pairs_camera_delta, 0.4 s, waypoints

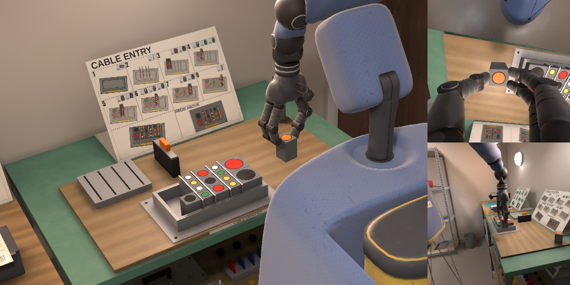R 185 -19 1789, 4 85 52, -82 32 -47, 33, tips 0 -28 176, 15 27 178, -15 28 178. Camera 1972, -7 -85 -53

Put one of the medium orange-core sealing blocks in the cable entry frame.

position x=-133 y=+35 z=-43 rotation rx=+0.0 ry=+2.0 rz=+1.9 grip=-15 thumb thumb_x=+0 thumb_y=+23 thumb_z=-8 index index_x=+0 index_y=-19 index_z=-6 middle middle_x=+0 middle_y=-19 middle_z=-6
